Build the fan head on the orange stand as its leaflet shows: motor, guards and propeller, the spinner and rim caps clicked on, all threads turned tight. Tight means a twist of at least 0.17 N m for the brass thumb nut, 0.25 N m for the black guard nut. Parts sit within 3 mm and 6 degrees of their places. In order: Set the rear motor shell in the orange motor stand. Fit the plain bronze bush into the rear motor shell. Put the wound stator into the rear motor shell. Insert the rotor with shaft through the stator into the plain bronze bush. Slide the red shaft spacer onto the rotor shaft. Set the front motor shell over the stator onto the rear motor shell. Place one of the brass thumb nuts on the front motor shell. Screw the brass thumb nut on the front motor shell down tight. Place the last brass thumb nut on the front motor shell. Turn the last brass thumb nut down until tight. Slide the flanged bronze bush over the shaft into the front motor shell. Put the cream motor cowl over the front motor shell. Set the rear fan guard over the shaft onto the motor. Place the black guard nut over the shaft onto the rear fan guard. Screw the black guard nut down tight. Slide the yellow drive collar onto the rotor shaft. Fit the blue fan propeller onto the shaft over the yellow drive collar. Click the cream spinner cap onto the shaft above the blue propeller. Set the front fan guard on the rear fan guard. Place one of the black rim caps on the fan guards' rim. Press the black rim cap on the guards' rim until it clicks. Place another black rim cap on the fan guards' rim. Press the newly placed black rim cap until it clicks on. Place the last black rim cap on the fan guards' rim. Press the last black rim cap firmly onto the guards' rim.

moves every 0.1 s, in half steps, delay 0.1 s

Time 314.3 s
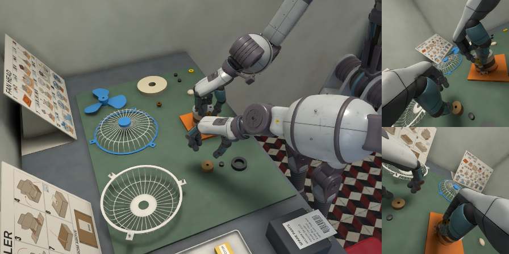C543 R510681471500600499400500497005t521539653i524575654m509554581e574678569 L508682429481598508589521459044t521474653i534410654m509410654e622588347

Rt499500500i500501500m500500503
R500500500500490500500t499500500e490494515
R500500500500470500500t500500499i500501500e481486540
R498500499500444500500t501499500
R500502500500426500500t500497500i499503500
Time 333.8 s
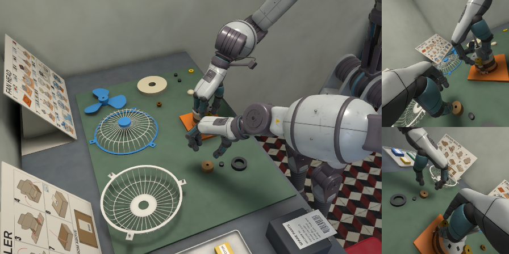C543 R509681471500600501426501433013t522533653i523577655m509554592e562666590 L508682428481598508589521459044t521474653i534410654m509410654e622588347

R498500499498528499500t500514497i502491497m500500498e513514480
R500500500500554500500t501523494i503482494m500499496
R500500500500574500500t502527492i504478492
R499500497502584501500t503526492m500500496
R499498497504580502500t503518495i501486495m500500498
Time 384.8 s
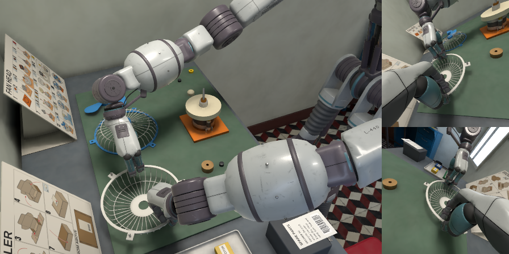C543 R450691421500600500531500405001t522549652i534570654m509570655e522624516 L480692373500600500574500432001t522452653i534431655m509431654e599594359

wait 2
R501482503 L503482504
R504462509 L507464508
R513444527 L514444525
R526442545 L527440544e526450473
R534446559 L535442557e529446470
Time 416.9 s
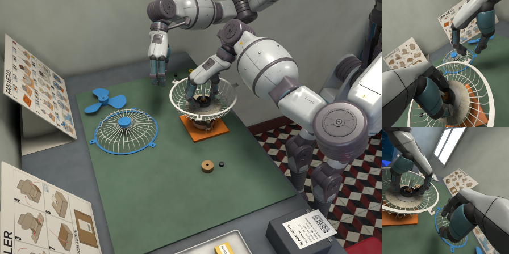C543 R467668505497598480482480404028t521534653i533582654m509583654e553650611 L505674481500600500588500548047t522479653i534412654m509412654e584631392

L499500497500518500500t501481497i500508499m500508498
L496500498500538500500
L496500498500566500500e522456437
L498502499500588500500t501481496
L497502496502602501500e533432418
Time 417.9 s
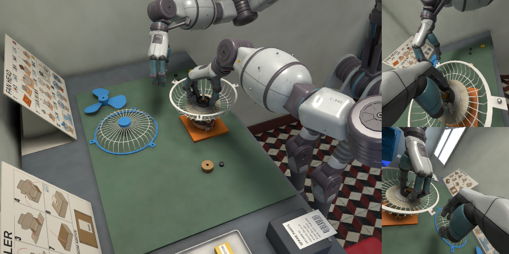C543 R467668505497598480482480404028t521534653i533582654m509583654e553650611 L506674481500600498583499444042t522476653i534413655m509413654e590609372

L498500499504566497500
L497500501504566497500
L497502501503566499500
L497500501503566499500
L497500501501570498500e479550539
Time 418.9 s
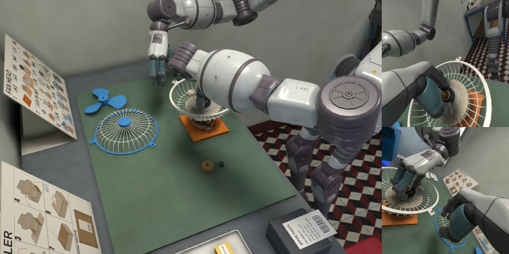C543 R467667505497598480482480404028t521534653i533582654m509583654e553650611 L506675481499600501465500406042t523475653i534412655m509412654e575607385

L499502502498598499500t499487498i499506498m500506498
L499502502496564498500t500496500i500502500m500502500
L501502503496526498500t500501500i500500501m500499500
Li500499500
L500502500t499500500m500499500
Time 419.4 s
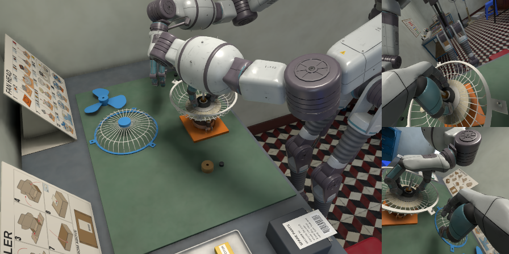C543 R467668506497598480482480404028t521534653i533582654m509583654e553650611 L506674481500600501416500446044t523476653i534412655m509412654e563604400

Lt499500500i500499500m500499500
Lt500502500i500497500m500497500
Lt499506500i500491500m500492500
Lt499507500i500492500
Lt499504500i500495500
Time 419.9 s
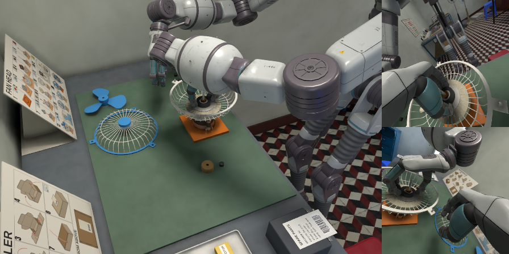C543 R467668506497598480482480404028t521534653i533582654m509583654e553650611 L506675481500600500415500447051t523479653i534407655m509407654e563604401

Lt499500500
Lt499498500
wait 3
L500500500500498500500
L500500500500486500500
L500500500500466500500e518504471
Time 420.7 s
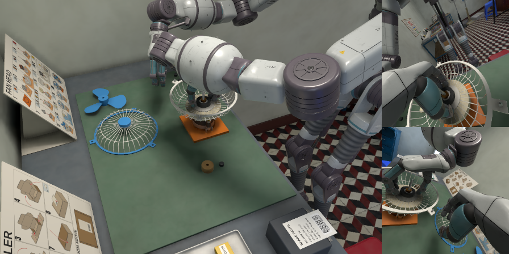C543 R467668506497598480482480404028t521534653i533582654m509583654e553650611 L506675481500600500416500445059t521481653i534402655m509403654e563604401

L500500500500438500500
L500500500502414501500e554512424
L501500498502400501500
L501498498502398501500
L500498500504404502500e563502425
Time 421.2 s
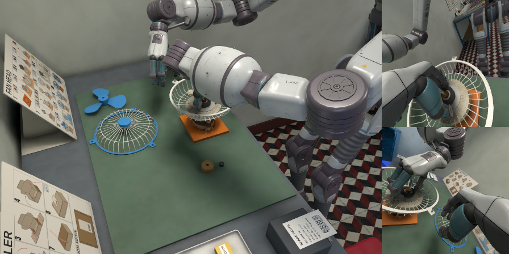C543 R467668505497598480482479404028t521534653i533582654m509583654e553650611 L506675481501600498467499406059t521481653i534402655m509403654e573606388

L500498500504410502500
L500498500504416502500
L502500501504422502500e544504460
L502500501502424501500e551546477
L502500501501424503500e560598498
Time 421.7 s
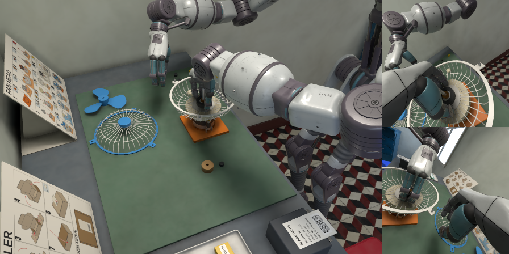C543 R467668506497598480482479404028t521534653i533582654m509583654e553650611 L506675481501600500541499409059t521481653i534402655m509402654e586606373

L500502500501422503500e558610510
L498500499501418503500
L496496498498414504500
L500500500496408503500
L499502502497402501500
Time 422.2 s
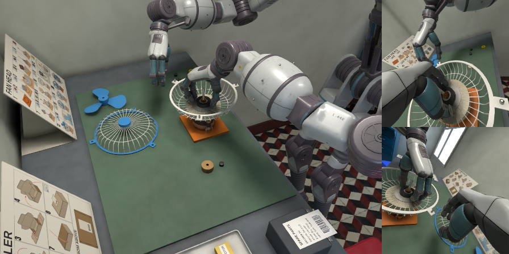C543 R467667505497598480482480404028t521534653i533582654m509583654e553650611 L506675481501600501591499458059t521481653i534402655m509402654e597626376

L499500502497398501500
L499498502496398503500e473560590
L500498500496406503500t500498500i500503500m500502500e461536581
L500500500495442502500t500494500i499506500m500505500
L500500500496478500500t500491500i499509500m500509500
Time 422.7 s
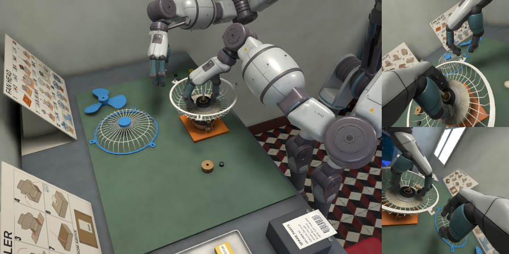C543 R467668506497598480482480404028t521534653i533582654m509583654e553650611 L505675481500600502592500540057t521481653i534404655m509403654e593642394

L500500500t500494500i500511500m500510500
Lt500502500i500506500m500510500
Li500506500m500505500
Lt500495499i500503499m500500499
Lt501486498i499505499m499502499
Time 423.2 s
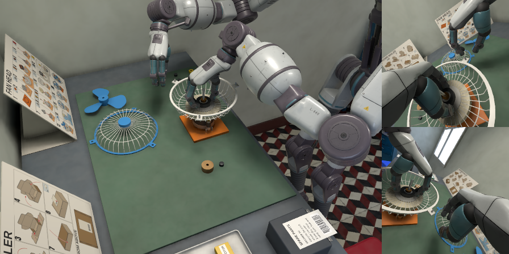C543 R467668505497598480482480404028t521534653i533582654m509583654e553650611 L505675481500600500590500543045t521480653i534415655m509414655e591642397

L502500501t502479497i499507498m499505498
Lt502480497i499508498m499507498
L500500500500504500500t502480497i499510498m500508498
L498500499500518500500
L498500499500538500500e511474458
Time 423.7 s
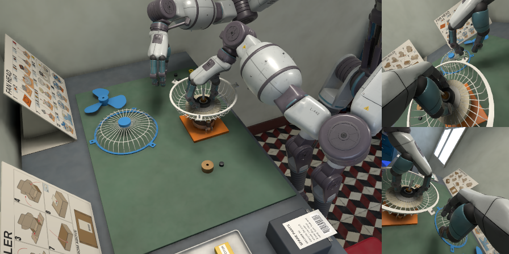C543 R467668506497598480482480404028t521534653i533582654m509583654e553650611 L506675481500600500591500541041t521476653i534414655m509414654e591642396

L499500502500568500500
L500500500500590500500
L500500500502600501500e524436417
L500500500504600500500
L500500500504596500500
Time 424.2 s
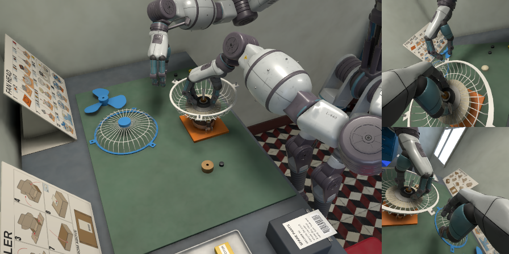C543 R467668505497598480482480404028t521534653i533582654m509583654e553650611 L506675481500600498597500475041t521476653i534414655m509415654e595632382

L500500500503590499500
L500500500503582499500
L500500500504578497500e470436488
L500500500504576497500
L498500499503576499500
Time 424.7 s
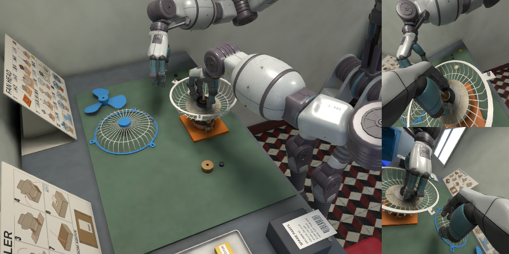C543 R467668506497598480482480404028t521534653i533582654m509583654e553650611 L506675482499600499553499415041t522476653i534414655m509414655e592615373

L500502500501578498500
L500502500501582498500
L500502500501590498500t500482496i499511497m500508497e444494554
L500502500501596498500
L498502499498600499500
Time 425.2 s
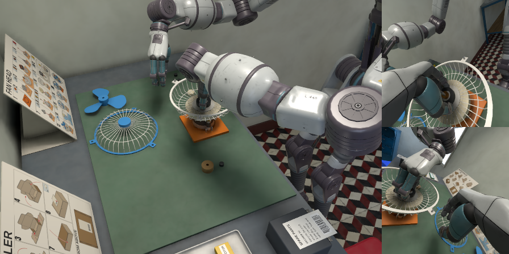C543 R467668506497598480482480404028t521534653i533582654m509583654e553650611 L506675481499600501483500401041t522475653i534414655m509414655e582612380

L500500500498602499500
L499500502498602499500e424462587
L499500502496586498500t500489498i499507498m500505498
L497500501496550498500t500498500i500501500m500501500
Lt500501500i500499500m500499500
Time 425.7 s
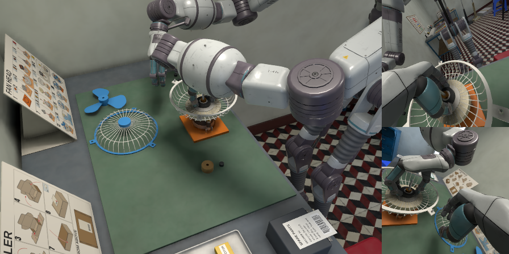C543 R467668506497598480482480404028t521534653i533582654m509583654e553650611 L506675482500600501417500444042t522476653i534414655m509414654e565606399

L499500497498504499500
Lt499501500i500499500m500499500e496490503
Lm500499500
Lt500504500i500496500m500496500
Lt500507500i499490500m500490500
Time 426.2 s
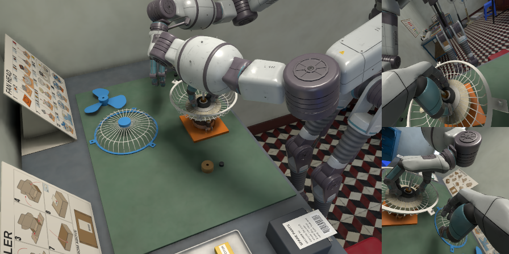C543 R467667506497598480482480404028t521534653i533582654m509583654e553650611 L506675481500600500415500447047t521478653i535410655m509411655e563605401

L500500500t500505500
Lt500502500i499495500m500495500
Lt500499500
Li500501500
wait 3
L502500501500498500500
L502500501500484500500
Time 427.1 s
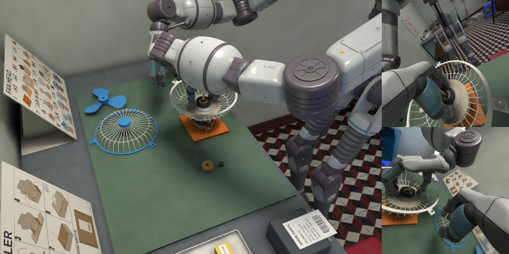C543 R467668506497598480482480404028t521534653i533582654m509583654e553650611 L506675481500600500415500447059t521482653i534402655m509402655e563605401

L500500500500464500500
L498500499500432500500e540514442
L499500497500406500500
L499498497502392501500e572514407
L501498498502392501500
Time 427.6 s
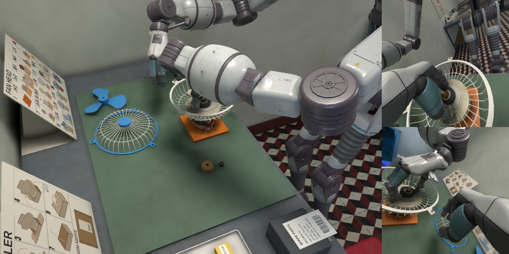C543 R467668506497598480482479404028t521534653i533582654m509583654e553650611 L506675482501600499454499411059t521482653i534402655m509402655e570607391

L502498501504402502500
L502500501504412502500e556494437
L500498500504418502500
L500496500504422502500e550528466
L502500501502422501500e561584487
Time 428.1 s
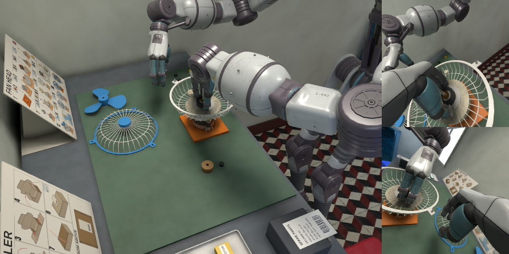C543 R467667506497598480482479404028t521534653i533582654m509583654e553650611 L505675481501600499533499406059t521482653i534402655m509402655e585606375

L502504501501420503500e564612507
L498498499500418504500e551594516
L498498499499416502500
L500500500499412502500
L500500500497402501500
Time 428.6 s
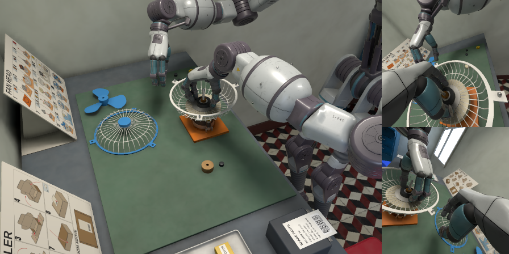C543 R467668505497598480482480404028t521534653i533582654m509583654e553650611 L506675481501600501587499450059t521482653i534402655m509402655e597627376

L500500500497394501500
L499500502496394503500e477566590
L499500502495404502500t500498500i500503500m500503500e463540582
L499498502495440502500t500494500i500506500m500506500
Lt500491500i500509500m500509500
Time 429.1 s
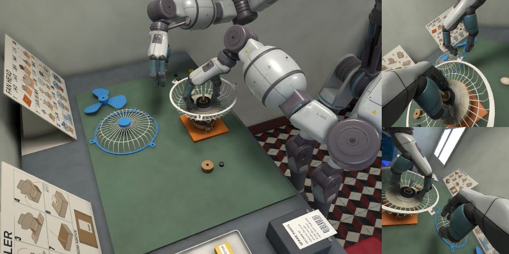C543 R467667506497598480482480404028t521534653i533582654m509583654e553650611 L506675481500600502594499533057t521481653i534404655m509404655e595643393

L501502498496496500500t500489500i500511500m500510500
Lt500502500i500507500m500506500
L500500500t500500499i500502499m500501499
L500500500500500500500t500492498i499504498m499503498
Lt500484497i499507498m499506497
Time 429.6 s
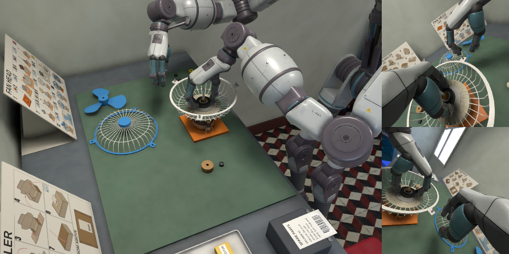C543 R467668506497598480482480404028t521534653i533582654m509583654e553650611 L505675481500600500593500537046t522478653i534413655m509412655e593643396

L500500500500504500500t501480497i499509498m499508498
L500498500500520500500m500508498e503482477
L500498500500542500500t501482497i499509498
L500500500500572500500
L500500500502596501500e522440416
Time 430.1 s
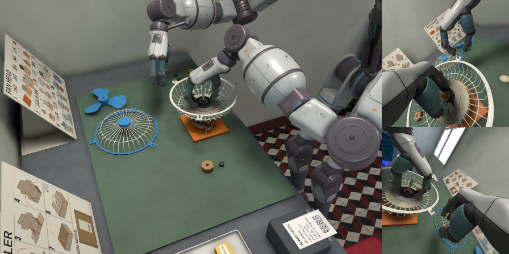C543 R467667506497598480482479404028t521534653i533582654m509583654e553650611 L506675482500600499598500518042t522475653i534413654m509412654e594641392

L500498500502606501500
L500498500504602500500
L498498499504594500500
L498498499504586500500
L500498500503582499500e470428480
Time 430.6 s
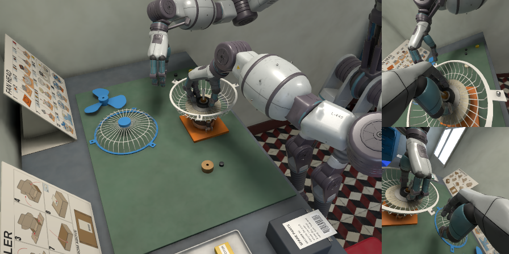C543 R467668506497598480482480404028t521534653i533582654m509583654e553650611 L506675482500600499577499437042t522475653i534413654m509412654e596625376

L498498499503580499500
L498498499504578497500
L498498499504576497500
L498498499501582498500
L498498499500588500500
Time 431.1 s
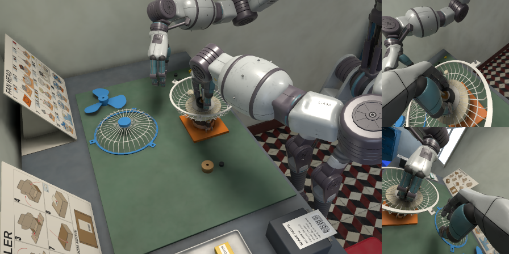C543 R467668506497598480482480404028t521534653i533582654m509583654e553650611 L506675482499600500519500402042t522475653i534413654m509412654e588613375

L497498501501596498500e436490565
L497498501501604498500
L497498501498610499500
L499498502498614499500e418458594
L497498501498590499500t500492499i499505499m500504499
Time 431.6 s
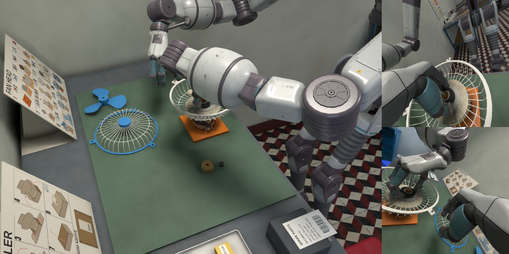C543 R467668505497598480482480404028t521534653i533582654m509583654e553650611 L506675481499600501436500423042t522475653i534412655m509412654e572612391

L497498501496548498500t500499500i500500501m500501500
L500498500t500501500i500499500m500499500
L500498500498502499500t499501500
Lt499501500m500499500
Lt499501500i500499500
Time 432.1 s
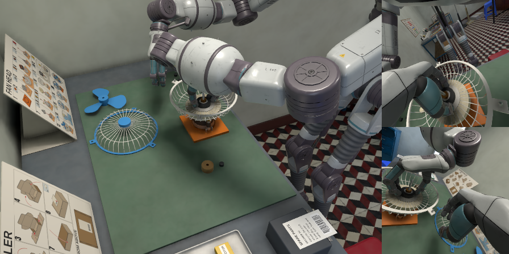C543 R467668505497598480482480404028t521534653i533582654m509583654e553650611 L506675481500600500415500447046t523477653i534410655m509410655e564607401

Lt499505500i500495500m500495500
Lt499506500i499491500m500492500
Lt499504500i499493500
Lt499501500i500497500
hold
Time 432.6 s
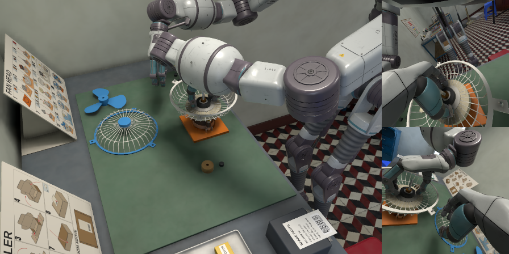C543 R467668506497598480482480404028t521534653i533582654m509583654e553650611 L506675482500600500415500447059t522482653i533402655m509403655e564606401

hold
Lm500501500
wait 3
L498500499500498500500
L498498499500486500500e507496488
L500498500500466500500
L500500500500434500500
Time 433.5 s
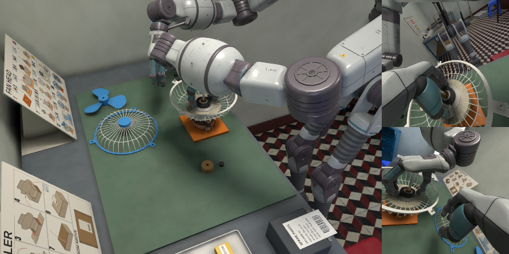C543 R467668506497598480482480404028t521534653i533582654m509583654e553650611 L506675482500600500419500441059t521482653i534402655m509403655e564606400

L500502500500408500500e558520422
L501500498502394501500
L499496497502392501500e573508410
L501498498504400502500
L500498500504410502500
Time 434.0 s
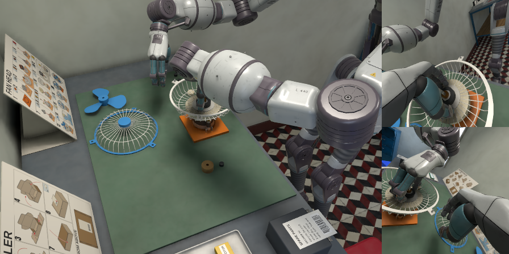C543 R467668505497598480482480404028t521534653i533582654m509583654e553650611 L506675481501600498489498401059t521482653i534402655m509403655e577609383

L502500501504418502500
L502500501504420502500e552526466
L502500501504422502500e561572487
L502502501501420503500e565610510
L501502498499418502500
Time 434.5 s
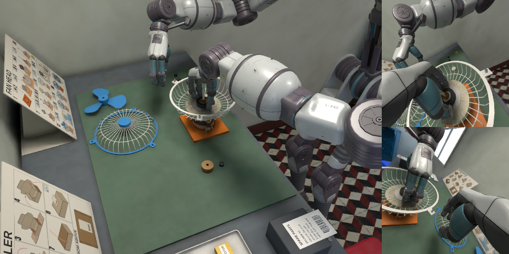C543 R467668506497598480482479404028t521534653i533582654m509583654e553650611 L506675482501600500557500418059t521482653i534402655m509403655e591615374

L498500499499414502500e534578525
L496498498498408504500
L500502500499400502500
L500500500496394503500
L499500502496394503500t500499500i500502500m500502500e476564592
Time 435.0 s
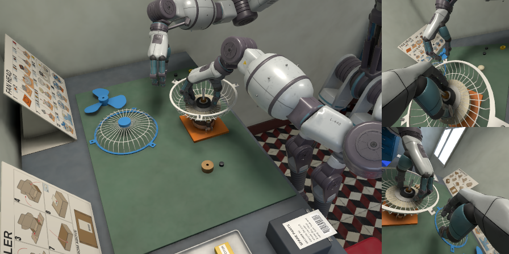C543 R467668506497598480482480404028t521534653i533582654m509583654e553650611 L506675481501600502599499484059t521482653i534402655m509403655e599636382

L501500503496424503500t500495500i500505500m500505500
L501500503496464500500t500492500i500508500m500509500
L501500498496492500500t500489500i500510500m500510500
Lt500502500m500506500
Li500506500m500506500
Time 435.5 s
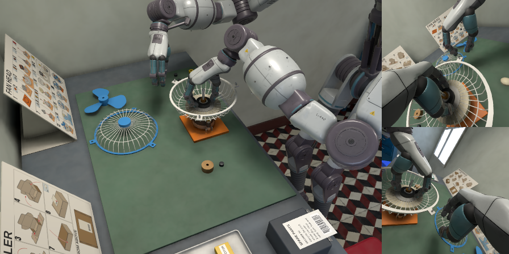C543 R467668506497598480482480404028t521534653i533582654m509583654e553650611 L506675482500600501596500528044t521477654i534412655m509412655e596645395

Lt500497499i499502499m500503499
Lt500487498i499503499m500504498
Lt501480497i499505498m500506497
Lt501479496i499507498m500508497
Li499508498
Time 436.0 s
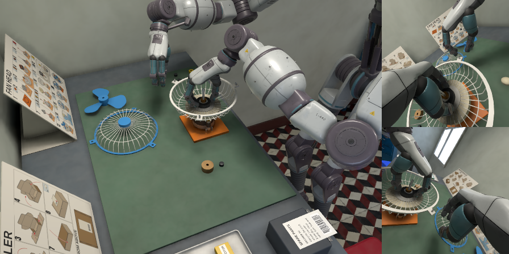C543 R467668506497598480482480404028t521534653i533582654m509583654e553650611 L506675481500600500596500527042t522476653i534414654m509414655e595645395

L498500499500514500500m499509497
L498500499500532500500
L498500499500562500500t500481497e513460441
L498500499500590500500
L498500499502602501500
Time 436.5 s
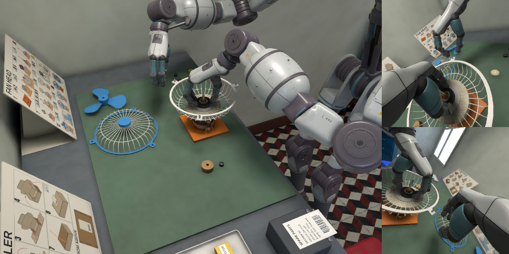C543 R467668506497598480482479404028t521534653i533582654m509583654e553650611 L506675482500600499600500497041t522476653i534414654m509414654e597642389

L498500499504600500500
L498498499504594500500
L498498499503586499500
L498498499503582499500e467432480
L498498499503582499500
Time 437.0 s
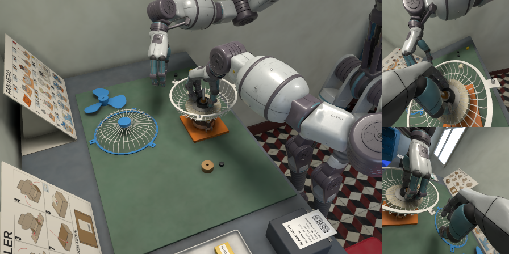C543 R467668506497598480482480404028t521534653i533582654m509583654e553650611 L506675482500600498566499424041t522476653i534414654m509414654e596625376

L498498499503582499500
L497500501504582497500
L497498501501588498500
L497498501501594498500t499482496e439484556
L497500501501600498500
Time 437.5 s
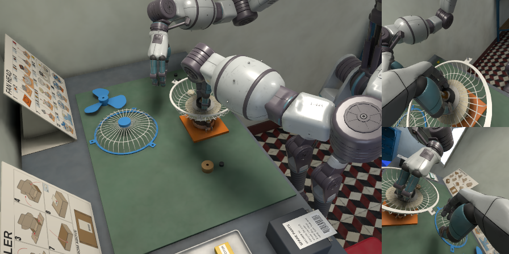C543 R467668505497598480482480404028t521534653i533582654m509583654e553650611 L506675481499600500497499400041t522475653i534414654m509414655e586617380

L497498501501604498500
L499498502500608500500e422470587
L498498504498608499500t498485498i499508499m500508498e420450586
L498498504498576499500t499494499i500503499m500504499
L498498504496534498500t501500500i500499500m500500499
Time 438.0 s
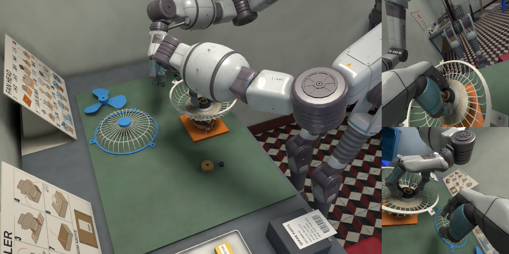C543 R467668505497598480482480404028t521534653i533582654m509583654e553650611 L506675481499600501419500441042t522475653i534413655m509413655e568611397

L499498502498508499500t500501500m500499500
L499498502
Lt499501500i500499500m500499500
Lt499502500i500498500m500498500
Lt499506500i500493500m500493500
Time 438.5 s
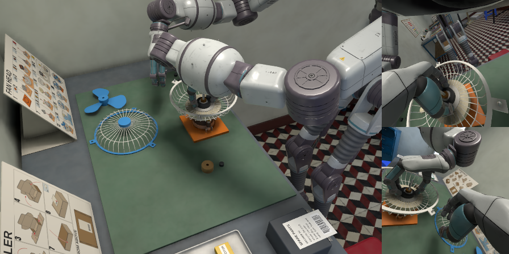C543 R467668505497598480482480404028t521534653i533582654m509583654e553650611 L506675481500600500415500447046t523478653i534411655m509411655e564609401

Lt498507500i499491500m500491500
Lt499504500i500494500
Lt499500500m500497500
Lt500498500
hold
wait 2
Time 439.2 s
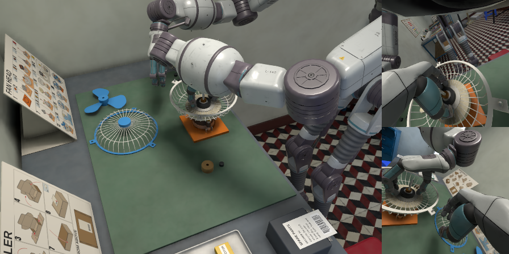C543 R467668506497598480482480404028t521534653i533582654m509583654e553650611 L506675482500600500415500447059t522482653i534403655m509402655e564608402

L500500500500498500500
L500500500500484500500
L500500500500466500500
L499500497500436500500e537512447
L499500497500412500500
L499498497500396500500
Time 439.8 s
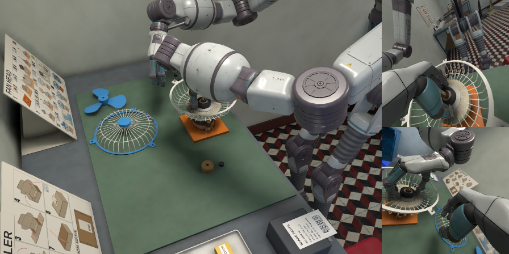C543 R467668506497598480482479404028t521534653i533582654m509583654e553650611 L506675482500600499437499423059t522482653i534403655m509402655e568610396

L503500499502394501500e573516414
L501498498504400502500
L500498500504408502500
L500500500504414502500
L500498500504420502500e549516463
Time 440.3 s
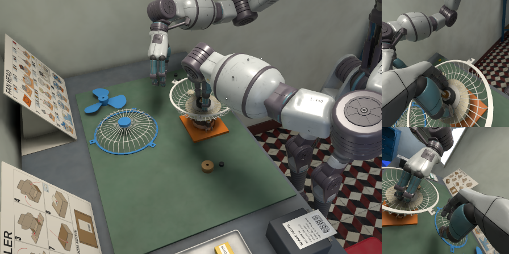C543 R467668505497598480482479404028t521534653i533582654m509583654e553650611 L506675481501600499518499402059t522482653i534403655m509402655e584613378

L502500501503424504500
L502500501501424503500
L500500500501422503500
L499498502499420502500
L500500500499414502500
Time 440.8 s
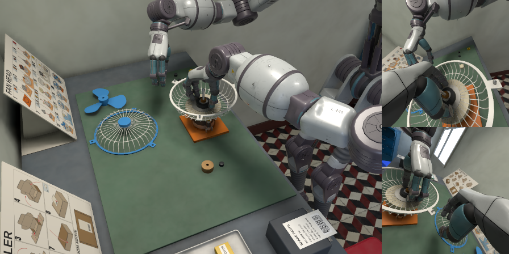C543 R467668505497598480482480404028t521534653i533582654m509583654e553650611 L506675481501600500577500436059t522482653i534403655m509402655e594618373

L499500502499406502500
L500502500499400502500
L500500500497396501500e479568582
L500498500496394500500
L499498502495396502500t500498500i500501500m500502500e461554604
